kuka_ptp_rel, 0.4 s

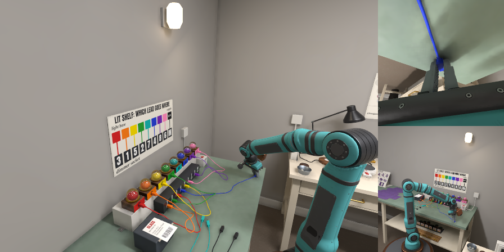R joints 28 -10 128 -29 61 96, 426 -300 16, -14 -41 -90, 94 -33 0, 12. Camera 6 828 681, 64 -71 -29, -74 -67 1

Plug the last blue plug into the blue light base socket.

PTP_REL {A1 -0.85, A2 -3.90, A3 -4.63, A4 2.01, A5 4.62, A6 -10.73}
GRIP(0.0)
